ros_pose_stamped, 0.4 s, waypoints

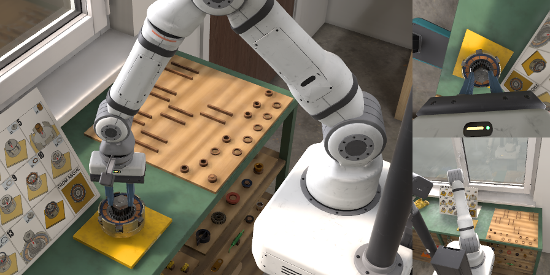R 471 210 103, 0 0 -100, 88 48 0, 31. Base. Camera -191 1011 1192, 37 -65 -66, -86 -51 2
pose: {position: {x: 0.4711, y: 0.2098, z: 0.1031}, orientation: {x: 0.509, y: 0.861, z: 0.002, w: 0.000}}
gripper: {position: 0.0313}
base: {forward: 0.0000, left: 0.0000, turn_left: 0.000}

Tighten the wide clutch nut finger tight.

pose: {position: {x: 0.4701, y: 0.2102, z: 0.1029}, orientation: {x: 0.827, y: 0.563, z: 0.002, w: 0.001}}
gripper: {position: 0.0213}
